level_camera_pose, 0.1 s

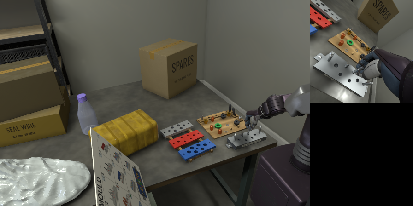R 403 664 824, 0 100 1, -31 -1 95, 2, tips 12 32 104, 20 48 105, 5 44 105, -9 35 49, -18 34 44. Base. Camera 741, -4 52 85, 100 7 0
R601666456500600501469499595002t500500500i500500500m500500500r500500500l500500500 B500500500

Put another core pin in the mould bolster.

R604671452500600500466500594000t500506498i499496499m500498499
